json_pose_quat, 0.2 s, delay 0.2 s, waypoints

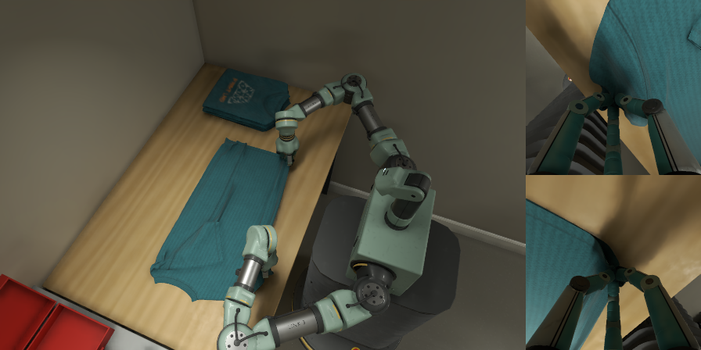R 441 -299 39, -6 0 -100, -100 1 6, 3, tips 0 -5 147, 8 7 147, -10 6 146. L 361 176 82, -1 -1 -100, 100 -1 -1, 2, tips 0 10 146, 7 -4 146, -7 -4 146. Base. Camera 184 553 1297, 22 -50 -84, -93 -37 -3
{"right": {"position": [0.441, -0.299, 0.039], "rotation": [0.020, 0.702, -0.711, -0.021], "gripper": 0.003, "thumb": [0.000, -0.005, 0.147], "index": [0.008, 0.007, 0.147], "middle": [-0.010, 0.006, 0.146]}, "left": {"position": [0.361, 0.176, 0.082], "rotation": [0.000, -0.711, -0.703, 0.004], "gripper": 0.002, "thumb": [0.000, 0.010, 0.146], "index": [0.007, -0.004, 0.146], "middle": [-0.007, -0.004, 0.146]}, "base": [0.000, 0.000, 0.000]}

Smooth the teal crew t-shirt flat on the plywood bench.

{"right": {"position": [0.455, -0.299, 0.053], "rotation": [0.030, 0.702, -0.711, -0.029], "gripper": 0.037, "thumb": [0.000, 0.024, 0.125], "index": [-0.026, -0.014, 0.115], "middle": [0.023, -0.014, 0.116]}, "left": {"position": [0.412, 0.177, 0.117], "rotation": [0.001, -0.711, -0.703, 0.004], "gripper": 0.037, "thumb": [0.000, -0.018, 0.127], "index": [-0.027, 0.016, 0.114], "middle": [0.026, 0.015, 0.115]}, "base": [0.001, 0.000, 0.000]}
